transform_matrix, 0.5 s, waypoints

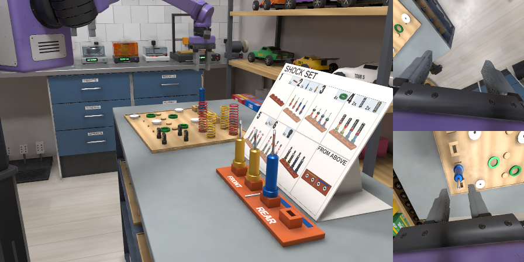R 661 -295 1024, 0 0 -100, -77 64 0, 37. L 490 166 1153, 0 0 -100, 0 100 0, 94. Base. Camera -593 -950 1220, 83 45 -31, 48 -88 0
right matrix: -0.640 -0.768 0.002 0.661 -0.768 0.640 0.004 -0.295 -0.004 0.001 -1.000 1.024; gripper: 0.037
left matrix: -1.000 0.000 0.001 0.490 0.000 1.000 0.000 0.166 -0.001 0.000 -1.000 1.153; gripper: 0.094
base: 0.000 0.000 0.000

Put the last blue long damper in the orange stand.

right matrix: -0.640 -0.768 0.002 0.660 -0.768 0.640 0.004 -0.295 -0.004 0.001 -1.000 0.930
left matrix: -1.000 0.001 0.000 0.490 0.001 1.000 0.000 0.166 0.000 0.000 -1.000 1.153
